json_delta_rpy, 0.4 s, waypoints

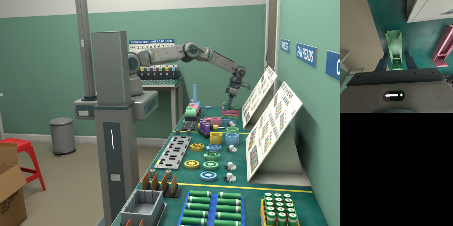R 486 -500 816, 0 27 -96, -100 0 0, 46. Base. Camera -1531 -552 1285, 95 20 -24, 20 -98 -4

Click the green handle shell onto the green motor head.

{"arm": {"position": {"x": 0.0, "y": -0.1, "z": 0.1}, "grip": 0.10}}
